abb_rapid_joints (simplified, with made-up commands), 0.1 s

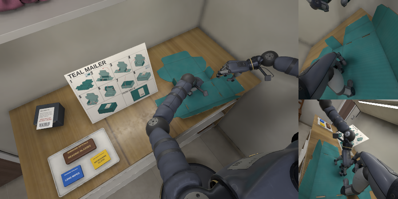R joints 52 72 -66 98 -47 44 109, 503 -263 132, 15 34 -93, 37 85 37, 29, tips 17 16 107, 16 78 108, 6 43 75, -10 40 66, -21 39 60. L joints 59 -2 -76 57 65 -48 -16, 559 -159 -1, 0 0 -100, -37 93 0, 30, tips 14 -16 107, 16 -78 108, 6 -43 74, -10 -40 66, -22 -39 59. Torso joints 760. Base. Camera 145 311 870, 47 -19 -86, -39 -92 -1
T_ROB_R: MoveAbsJ [52.2,72.5,-66.2,98.4,-46.9,43.5,108.7], v10, fine, tool0;
T_ROB_R: g_MoveTo 29.4;
T_ROB_R: Set_thumb [16.6,16.4,106.9];
T_ROB_R: Set_index [16.0,78.0,107.8];
T_ROB_R: Set_middle [6.2,43.5,74.7];
T_ROB_R: Set_ring [-9.8,40.3,65.8];
T_ROB_R: Set_little [-21.4,39.2,59.6];
T_ROB_L: MoveAbsJ [58.8,-2.4,-76.1,56.6,65.4,-48.3,-15.7], v10, fine, tool0;
T_ROB_L: g_MoveTo 29.9;
T_ROB_L: Set_thumb [14.3,-15.7,107.0];
T_ROB_L: Set_index [15.9,-78.0,107.5];
T_ROB_L: Set_middle [5.9,-43.2,73.9];
T_ROB_L: Set_ring [-9.8,-40.0,66.1];
T_ROB_L: Set_little [-21.5,-39.0,59.5];
Set_torso [759.6];
Set_base [0.0,0.0,0.0];

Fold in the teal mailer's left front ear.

T_ROB_R: MoveAbsJ [52.4,72.0,-66.2,97.6,-46.9,43.9,108.7], v40, fine, tool0;
T_ROB_R: g_MoveTo 24.6;
T_ROB_R: Set_thumb [62.0,52.2,103.7];
T_ROB_R: Set_index [18.5,116.4,112.5];
T_ROB_R: Set_middle [3.7,75.9,116.1];
T_ROB_R: Set_ring [-12.2,53.3,98.3];
T_ROB_R: Set_little [-22.9,42.7,77.1];
T_ROB_L: MoveAbsJ [57.3,-2.5,-76.2,54.7,66.1,-46.9,-17.7], v150, fine, tool0;
T_ROB_L: g_MoveTo 33.5;
T_ROB_L: Set_thumb [19.4,-11.7,108.0];
T_ROB_L: Set_index [15.5,-77.7,108.1];
T_ROB_L: Set_middle [5.9,-43.2,74.0];
T_ROB_L: Set_ring [-9.8,-40.1,65.6];
T_ROB_L: Set_little [-21.3,-39.0,59.5];
Set_torso [758.5];
